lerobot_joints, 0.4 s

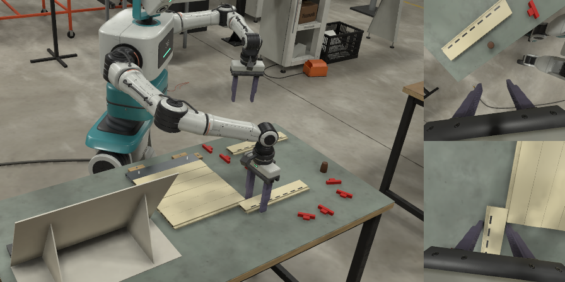R joints 82 45 -96 67 -91 78 -22, 559 -350 13, 0 0 -100, -71 70 0, 65. L joints 96 41 -95 106 94 -94 -6, 431 189 127, -3 10 -99, -95 -32 0, 68. Torso joints 395. Base. Camera 580 -1685 1006, -12 85 -50, 98 18 8
{"right_j1.pos": 82.4, "right_j2.pos": 44.8, "right_j3.pos": -95.7, "right_j4.pos": 67.4, "right_j5.pos": -90.9, "right_j6.pos": 77.7, "right_j7.pos": -22.4, "right_grip.pos": 51, "left_j1.pos": 95.9, "left_j2.pos": 40.7, "left_j3.pos": -94.5, "left_j4.pos": 106.4, "left_j5.pos": 93.5, "left_j6.pos": -94.0, "left_j7.pos": -5.8, "left_grip.pos": 53, "t1.pos": 394.6, "forward.pos": 0.0, "left.pos": 0.0, "turn_left.pos": 0.0}

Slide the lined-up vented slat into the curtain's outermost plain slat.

{"right_j1.pos": 83.5, "right_j2.pos": 44.2, "right_j3.pos": -95.1, "right_j4.pos": 64.8, "right_j5.pos": -90.2, "right_j6.pos": 79.3, "right_j7.pos": -24.6, "right_grip.pos": 51, "left_j1.pos": 95.9, "left_j2.pos": 40.6, "left_j3.pos": -94.5, "left_j4.pos": 106.3, "left_j5.pos": 93.5, "left_j6.pos": -94.0, "left_j7.pos": -5.8, "left_grip.pos": 53, "t1.pos": 394.6, "forward.pos": 0.0, "left.pos": -0.1, "turn_left.pos": 0.0}
